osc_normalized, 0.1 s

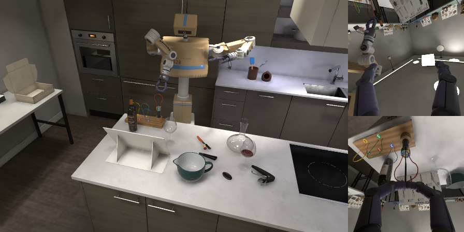R 377 -177 303, 46 -24 -86, 49 87 3, 0, tips 0 -7 130, 0 5 131. L 329 248 559, 57 -82 -7, 81 55 20, 126, tips 0 75 146, 0 -74 147. Base. Camera 2128 49 1190, -84 -5 -53, -7 100 2

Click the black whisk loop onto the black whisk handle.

[-0.001, -0.001, -0.014, 0.000, 0.000, 0.000, 1.00, 0.000, 0.000, 0.000, 0.000, 0.000, 0.000, 0.000, 0.000, 0.000, 0.000, 0.000, 0.000, -1.00, 0.000, 0.000, 0.000, 0.000, 0.000, 0.000, 0.000, 0.000, 0.000]
